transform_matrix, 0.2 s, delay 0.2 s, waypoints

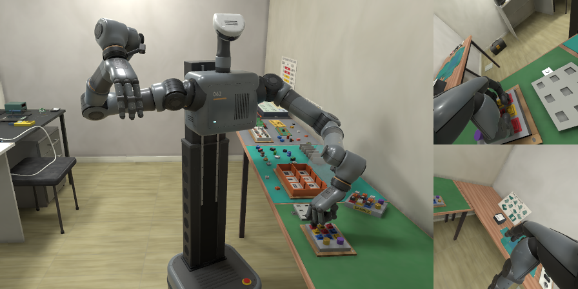R 348 -459 435, 0 0 -100, 100 0 0, 96, tips 17 -13 122, 29 106 123, 6 107 125, -18 107 121. L 574 106 39, 8 16 -98, 19 97 17, 7, tips 17 -28 108, 25 -60 106, 6 -44 74, -13 -40 66. Base. Camera 1218 -658 644, -83 45 -34, 47 88 2
right matrix: 0.000 1.000 0.005 0.348 1.000 0.000 0.001 -0.459 0.001 0.005 -1.000 0.435; gripper: 0.096; thumb: 0.017 -0.013 0.122; index: 0.029 0.106 0.123; middle: 0.006 0.107 0.125; ring: -0.018 0.107 0.121
left matrix: -0.979 0.190 0.079 0.574 0.200 0.967 0.157 0.106 -0.047 0.170 -0.984 0.039; gripper: 0.007; thumb: 0.017 -0.028 0.108; index: 0.025 -0.060 0.106; middle: 0.006 -0.044 0.074; ring: -0.013 -0.040 0.066
base: 0.000 0.000 0.000

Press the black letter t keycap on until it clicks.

right matrix: 0.000 1.000 0.000 0.352 1.000 0.000 0.001 -0.459 0.001 0.000 -1.000 0.434
left matrix: -0.979 0.189 0.074 0.576 0.200 0.964 0.178 0.110 -0.038 0.189 -0.981 0.034; gripper: 0.010; index: 0.026 -0.067 0.111; middle: 0.006 -0.044 0.075
